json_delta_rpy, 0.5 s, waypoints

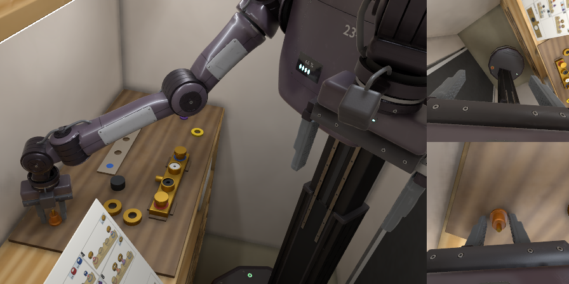R 605 -328 37, 0 0 -100, -97 23 0, 38. L 354 230 532, 0 0 -100, 19 -98 0, 110. Base. Camera 669 379 809, -49 -62 -61, -83 54 11

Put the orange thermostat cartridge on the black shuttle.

{"right": {"position": {"x": -1.7, "y": 0.5, "z": 1.0}, "grip": 0.15}, "left": {"position": {"x": 0.1, "y": 0.1, "z": -0.1}}, "base": {"forward": -0.1, "left": -0.1, "turn_left": 0.0}}
